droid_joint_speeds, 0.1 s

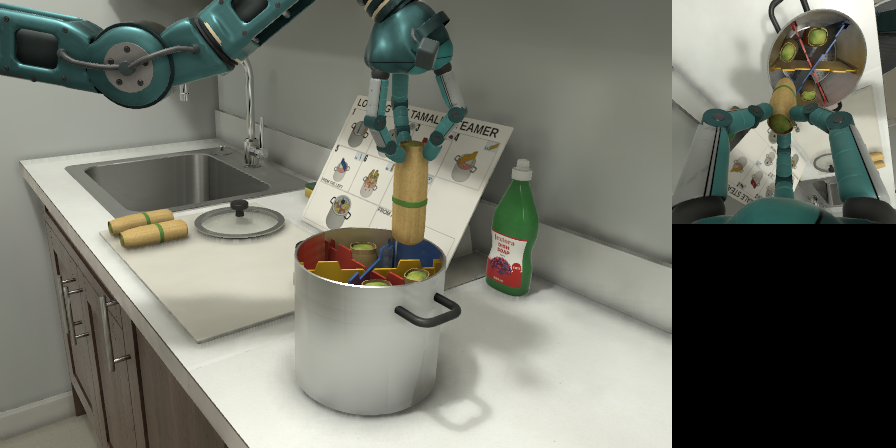R joints 87 72 57 -14 -87 -156, 92 -647 292, 6 -9 -99, 41 91 -6, 25, tips 0 -24 151, 14 8 151, -19 11 151. Torso joints 738. Camera -593 -561 449, 94 0 -35, 1 -100 2

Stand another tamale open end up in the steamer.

[-0.01, -0.31, 0.17, -0.04, 0.14, 0.02, 0.93, 0.000, 0.000, 0.000, 0.000, 0.000, 0.000, 0.000, 0.000, 0.000, 0.000]
